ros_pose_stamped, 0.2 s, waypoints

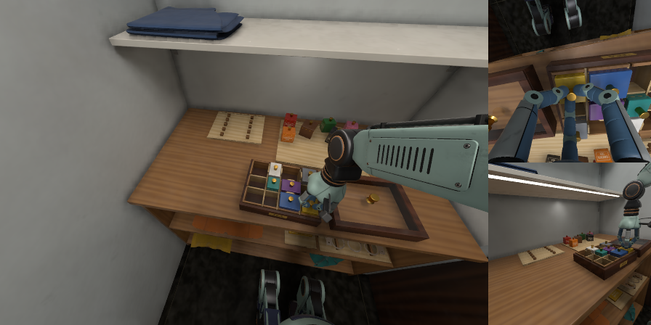R 316 44 80, 0 0 -100, 65 76 0, 10, tips 0 -10 146, 13 8 146, -12 7 146. Base. Camera 66 222 560, 62 10 -78, 16 -99 0
pose: {position: {x: 0.3161, y: 0.0443, z: 0.0805}, orientation: {x: 0.349, y: 0.937, z: -0.001, w: 0.001}}
gripper: {position: 0.0103}
thumb: {thumb_x: 0.0000, thumb_y: -0.0102, thumb_z: 0.1462}
index: {index_x: 0.0130, index_y: 0.0079, index_z: 0.1462}
middle: {middle_x: -0.0118, middle_y: 0.0075, middle_z: 0.1461}
base: {forward: 0.0000, left: 0.0000, turn_left: 0.000}

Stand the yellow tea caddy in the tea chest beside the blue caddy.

pose: {position: {x: 0.3161, y: 0.0443, z: 0.0802}, orientation: {x: 0.349, y: 0.937, z: -0.001, w: 0.001}}
gripper: {position: 0.0234}
thumb: {thumb_x: 0.0000, thumb_y: -0.0203, thumb_z: 0.1462}
index: {index_x: 0.0200, index_y: 0.0119, index_z: 0.1462}
middle: {middle_x: -0.0188, middle_y: 0.0115, middle_z: 0.1461}
base: {forward: -0.0001, left: 0.0001, turn_left: 0.000}
